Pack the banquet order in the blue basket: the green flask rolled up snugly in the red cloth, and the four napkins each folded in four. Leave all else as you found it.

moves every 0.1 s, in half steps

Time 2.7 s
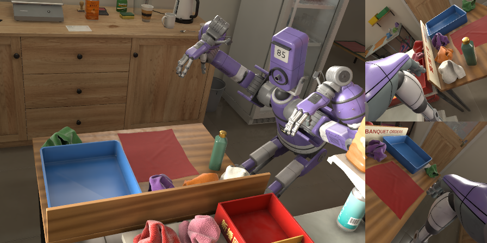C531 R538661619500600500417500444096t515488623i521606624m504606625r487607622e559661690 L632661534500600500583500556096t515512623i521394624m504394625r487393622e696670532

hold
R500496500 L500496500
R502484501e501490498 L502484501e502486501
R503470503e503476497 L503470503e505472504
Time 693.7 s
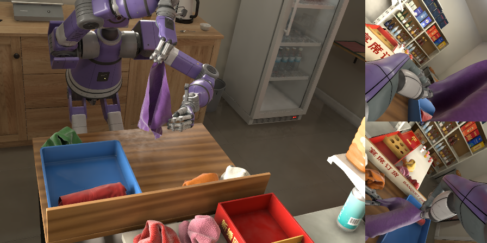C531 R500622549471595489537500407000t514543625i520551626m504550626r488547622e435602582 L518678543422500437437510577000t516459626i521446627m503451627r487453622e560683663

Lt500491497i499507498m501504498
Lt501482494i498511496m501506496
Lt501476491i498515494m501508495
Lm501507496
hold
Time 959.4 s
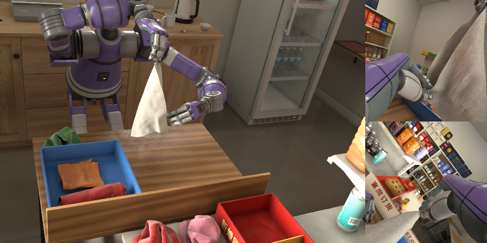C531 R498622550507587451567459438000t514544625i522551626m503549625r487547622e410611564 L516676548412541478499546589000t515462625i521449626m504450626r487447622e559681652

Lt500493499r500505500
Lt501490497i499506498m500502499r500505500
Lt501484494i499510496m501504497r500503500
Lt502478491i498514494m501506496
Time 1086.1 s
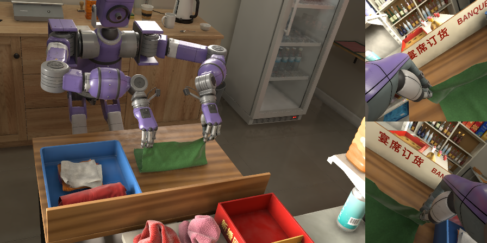C531 R502701537511599488537485409000t514539625i520550625m504548626r487547622e412653551 L556701558501599484463515592000t514459625i520449626m504454625r488453621e565656661

R483524547490500496500 L485526542490500496500
R485534545490500496500 L485532542488500495500
R485538545488500495500e504520501 L486538541488500495500
R486536541488500495500 L486538538490500496500
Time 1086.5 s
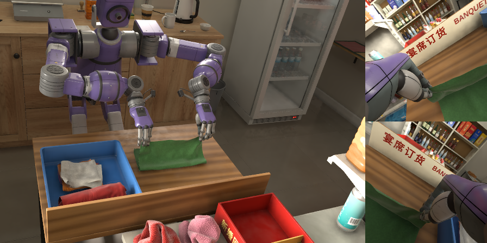C531 R498707546514597480537476410000t514539625i520550625m504548626r487547622e412657551 L553707566505597476464524590000t514459625i520449626m504455625r488453621e565658671

R488532535490500496500 L488534532491500498500
R491530529493500499500 L489530528491500498500
R492528528494500498500 L490528523494500498500
R492528525494500498500 L493526523494500498500
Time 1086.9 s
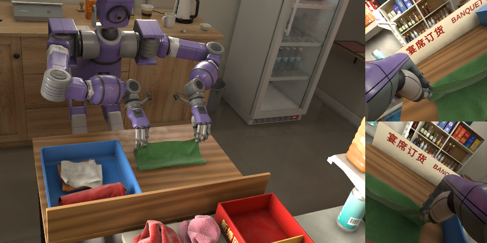C531 R496713552516595474536470412000t514539625i520550625m504548626r487547622e413662552 L550713572507595470464530588000t514459625i520449626m504455625r488453621e564659678

R492526525494500498500 L492526522494500498500
R492526522493500499500 L493524520494500498500
R493522520493500499500e512512505 L493522520494500498500
R491522519494500498500e513510506 L493522520493500496500
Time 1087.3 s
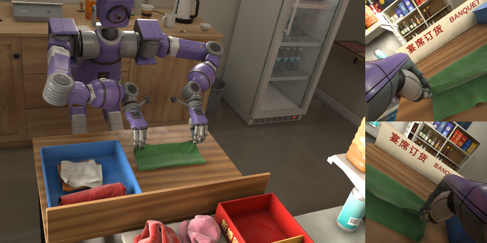C531 R495718557518594469536465413000t514539625i520550625m504548626r487547622e415666553 L549718576508594466465535587000t514459625i520449626m504455625r488453621e564660681

R491520519493502496500 L493522520491500498500
R493520520493500496500 L491520519491500498500
R493518520491500498500 L491518519493500496500
R493516518494500498500 L493516518494500498500
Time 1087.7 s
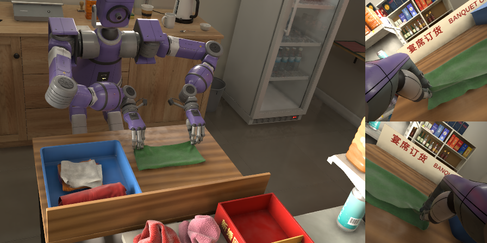C531 R493722561520591464534460415000t514539625i520550625m504548626r487547622e417669554 L547722580511591461466541585000t514459625i520449626m504455625r488453621e563660684

R494510510496500499500 L496510510
R497504503 L499504504
hold
hold
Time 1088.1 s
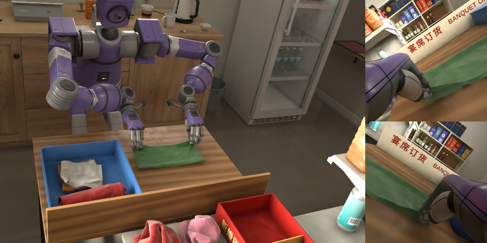C531 R492724562520591463534458416000t514539625i520550625m504548626r487547622e418671554 L547724581511591459466542584000t514459625i520449626m504455624r488453621e563660685

Rt502521492
Rt502514495i501495498m500500498r500504500 Lt502488495i500506497m500498499r500496501
Rt501500498i501507501m500510500r500511501 Lt501502499i501494500m500488501r500491500
Rt500490499i501509499m500516500r500516501 Lt501511500i501486501m500485501r499481502
Rt500489500i500517501m500515500r501510499 Lt501513500i500486499m500485501r500486500
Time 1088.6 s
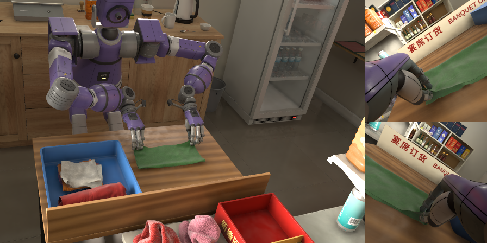C531 R492724562520591463534458416007t515534624i521555626m504560625r487560623e418671554 L547724581511591459466542584009t515465624i521440626m504442625r487439623e563660685

Rt500490500i501515500r500508499 Li500489499m500490500r500491500
Rt500496500i500508500r500505499 Lt500504500i500496499
Ri500501499 Li500499500
Li500501500
hold
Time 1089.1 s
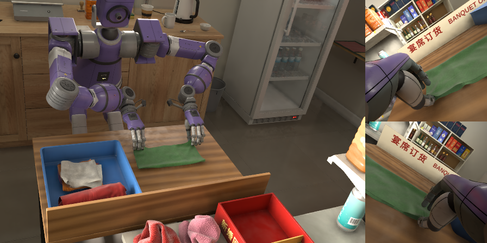C531 R492724562520591463534458416022t515528624i521566625m504566625r487566621e418671554 L547724581511591459466542584022t515472624i521435625m504435625r487434622e563660685

hold
R500498503 L500498500
R499496504 L500496503
R498494506 L498494506
R498492506 L496492507
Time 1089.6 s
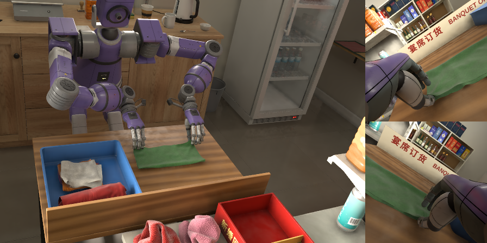C531 R492723563520591463534458416022t515528624i521566625m504566625r487566621e418671554 L547723582511591459466542584022t515472624i521435625m504435625r487434622e563660685

R496490507 L495490509
R498490509 L495490509
R498492509 L498492509
R498494506 L498494506
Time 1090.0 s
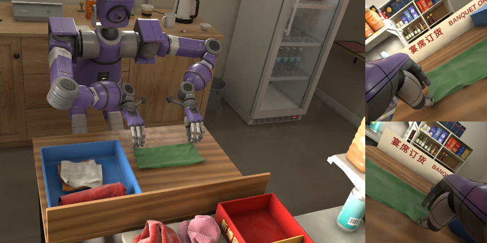C531 R492721565520591463534458416022t515528624i521566625m504566625r487566621e419670554 L546721584511591459466542584022t515472624i521435625m504435625r487434622e562659687

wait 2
R500500500
hold
R499496502502498501500t500497500i500503500m500503500r500503500 L502496501500502500500t500503500i500497500m500497500r500497500
R499474504509488505500t500492500i500509500m500509500r500509500e482470490 L502474504509512502500t500509500i500491500m500491500r500492500
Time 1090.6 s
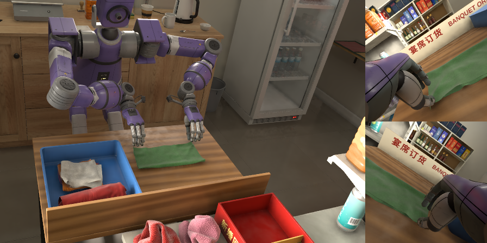C531 R491720565520591464536459416026t515526624i521567625m504567625r487568621e418670554 L546720584510591460467541585025t515473624i521433625m504433625r487432622e562659688

R500450506516478509500t500487500i500513500m500513500r500513500e463448481 L500450506519522503500t500514500i500487500m500487500r500488500
R506446502518470510500e453442481 L496448505521530503500t500511500r500490500
R508462497515466510500e449452485 L495462503518534500500
R516474482509464511500e451458489 L493474499513534498500i500498500
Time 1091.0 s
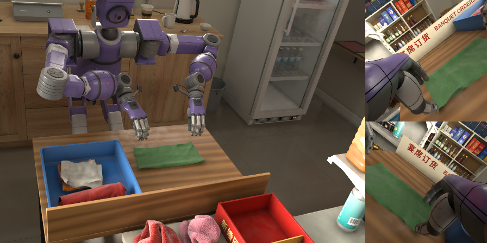C531 R492711566519596478556471422049t515515624i521579625m504579625r487579621e410660551 L545711585502596471486529595049t515486625i521421625m504421625r487421622e560655693

R523478470506462511500e454458492 L490478496511534494500
R527482460505462510500e461462496 L484484494509534492500
R532484454505462510500e470466498 L481486491509536492500
R535486448505464510500e482468500 L478488492509536492500
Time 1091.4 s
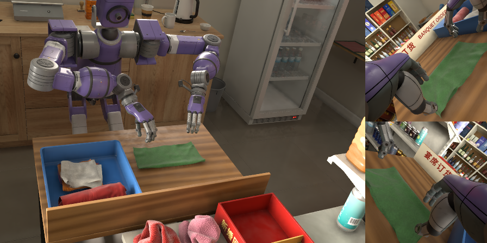C531 R498708558516598487577479439049t515514624i521579625m504579625r487580621e403652550 L542708584501597477511523597050t515486625i521421625m504421625r487421622e561654691

R539486443505462510500e496468502 L475490489511536491500
R537492448505462510500e506468502 L474494491511534491500
R538492453506462508500 L472494489509536492500
R536492465505462507500 L474494488509536492500
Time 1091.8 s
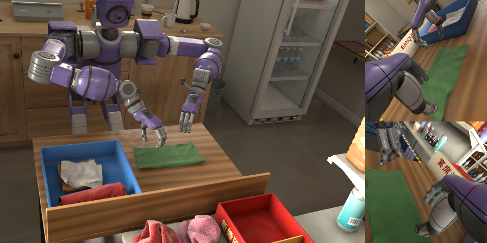C531 R506706547512599495591487461049t515514624i521579625m504579625r487580621e404645551 L536706582502599483536515592050t515486625i521421625m504421625r487421622e563656685

R532498475503462508500 L475498489509536492500
R529502485502464507500 L475500489505536491500e507504461
R529504491500464506500 L474502488501536490500e506502466
R531510498499464504500 L475504486499536492500e505504464
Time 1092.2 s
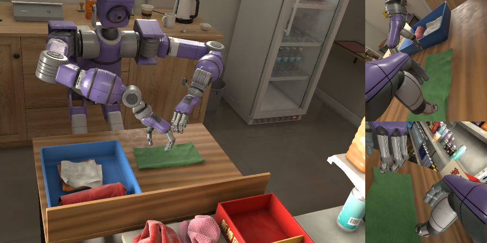C531 R512706545508600498599491485049t515514624i521579625m504579625r487580621e410644551 L531706580505599486559509580050t515486625i521421625m504421625r487421622e564657677

R534516500499462504500 L473506485499538492500e504506459
R538522502499462504500 L473508482499538492500
R537526503500462506500 L473510482499538492500
R539528507499464504500 L473510479499538492500
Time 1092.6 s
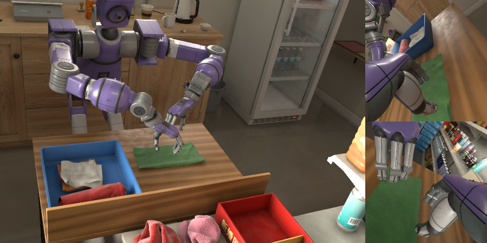C531 R520710545505600500599495512049t515514624i521579625m504579625r487580621e420653553 L525708576506598484579505561050t515486625i521421625m504421625r487421622e565659668

R542532510499462504500 L472512478498538490500
R543536511499464504500 L470516477498538490500
R541536514499466504500 L470516479498534493500
R526524509499478502500 L481512486498522496500
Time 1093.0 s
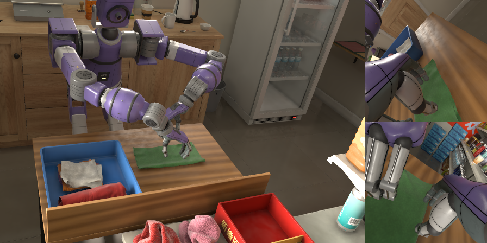C531 R527717547502600501594498534049t515514624i521579625m504579625r487580621e435662560 L520710572508598481591501541050t515486625i521421625m504421625r487421622e565662657

L494504495
hold
R498500499499500502500 L499498502500500500500
L500500500
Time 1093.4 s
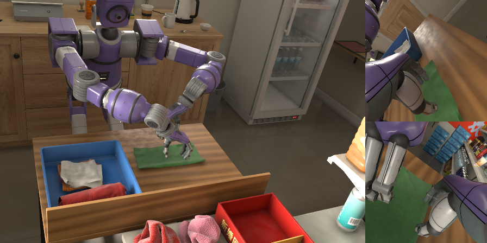C531 R528718548502600501593498538049t515514624i521579625m504579625r487580621e438663561 L519711571508598480593500537050t515486625i521421625m504421625r487421622e564662656

hold
R500502500
R500518500
R500534500
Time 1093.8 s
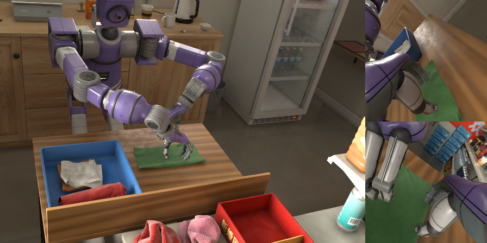C531 R528720548501600500593499537049t515514624i521579625m504579625r487580621e438664562 L519711571508598480593500537050t515486625i521421625m504421625r487421622e564662656

R500538500
R500528500
R500520500
R500514500
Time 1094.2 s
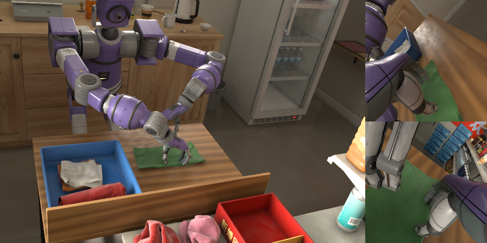C531 R528725548501600501593498537049t515514624i521579625m504579625r487580621e439667563 L519711571508598480593500538050t515486625i521421625m504421625r487421622e564662656

hold
R500504500
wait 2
Rt501506500i500495500m500495500r500495500
hold
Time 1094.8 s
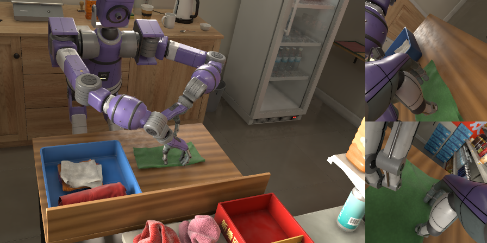C531 R528726548501600500593499537050t515514624i521579625m504579625r487580621e439668563 L519711571508598480593500538050t515486625i521421625m504421625r487421622e564662656

Ri500495500m500495500r500495500
Rt500505500i500495500m500495500r500495500
Ri500495500m500495500r500495500
Rt500504500i500495500m500495500r500495500
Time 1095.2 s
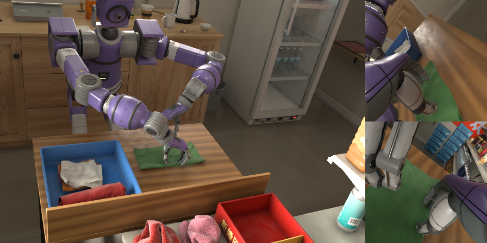C531 R528726548501600500593499537037t515519624i521571625m504571625r487572621e439668563 L519711571508598480593500538050t515486625i521421625m504421625r487421622e564662656

Rt500505500i500495500m500495500r500495500
Rt500505500i500495500m500495500r500496500
Rt500505500i500495500m500495500r500495500
Rt500506500i500495500m500495500r500496500
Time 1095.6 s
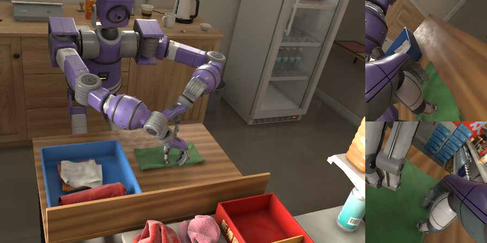C531 R528726548501600500593499537028t515522625i521565625m504565625r487566621e439668563 L519711571508598480593500538050t515486625i521421625m504421625r487421622e564662656

Rt500506500i500495500m500495500r500495500
Rt500506500i500495500m500495500r500495500
Rt501507500i500495500m500495500r500495500
Rt501507500i500495500m500495500r500495500
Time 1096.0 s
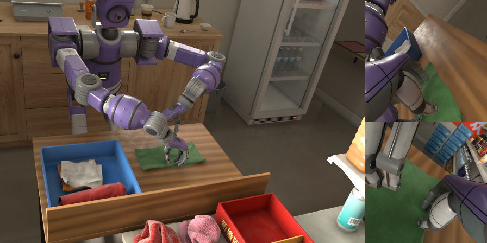C531 R528726548501600500593499537016t514527625i521559625m504559625r487559621e439668563 L519711571508598480593500538050t515486625i521421625m504421625r487421622e564662656

Rt501507500i500495500m500495500r500495500
Rt500507500i500495500m500495500r500495500
Rt500507500i500494500m500495500r500495500
R500506500t500508499i500494499m500495500r500495500
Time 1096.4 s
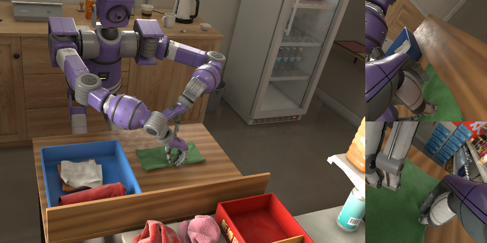C531 R528726548501600500593499537004t515534625i521553626m504552626r487553622e439668563 L519711571508598480593500538050t515486625i521421625m504421625r487421622e564662656

Rt500508499i500494498m500494499r500495500
Rt500505499i500498499m500499499r500495500
Rt501511497i500495499m500498499
Rt502517494i499492497m501496498
